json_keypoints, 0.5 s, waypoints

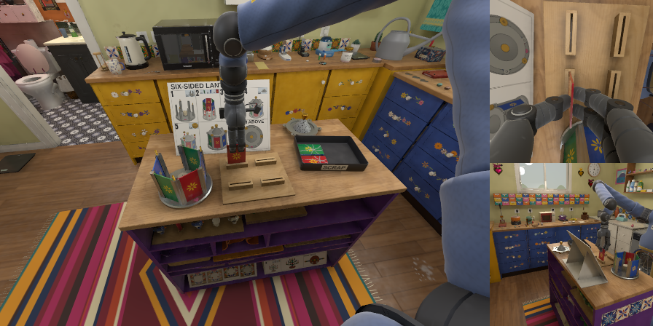R 692 -89 119, 0 0 -100, -100 5 0, 0, tips 0 -11 176, 15 9 178, -15 9 178. Camera 138 -19 555, 72 -13 -68, -18 -98 0
{"arm": {"points": [692.3, -89.6, 238.8, 702.2, -89.6, 118.8, 682.3, -88.5, 118.8], "thumb": [0.0, -10.7, 176.2], "index": [15.2, 8.6, 178.1], "middle": [-15.2, 9.1, 178.1]}}

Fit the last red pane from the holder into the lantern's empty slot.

{"arm": {"points": [692.1, -84.7, 287.5, 702.2, -84.6, 167.5, 682.2, -83.7, 167.5], "thumb": [0.0, 19.0, 158.1], "index": [15.2, -14.6, 165.8], "middle": [-15.2, -13.0, 166.9]}}
